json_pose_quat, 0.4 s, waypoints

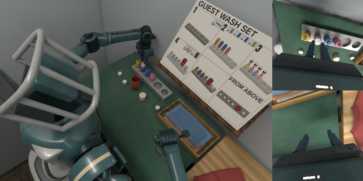R 328 -274 122, 17 0 -99, 0 -100 0, 64. L 607 223 120, 0 0 -100, 0 -100 0, 20. Base. Camera 41 -383 939, 38 45 -81, 79 -61 4
{"right": {"position": [0.328, -0.274, 0.122], "rotation": [0.002, -0.996, -0.001, -0.084], "gripper": 0.064}, "left": {"position": [0.607, 0.223, 0.120], "rotation": [0.001, 1.000, -0.001, 0.001], "gripper": 0.020}, "base": [0.000, 0.000, 0.000]}

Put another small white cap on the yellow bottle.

{"left": {"position": [0.595, 0.230, 0.120], "rotation": [0.002, 1.000, -0.001, 0.002], "gripper": 0.027}}
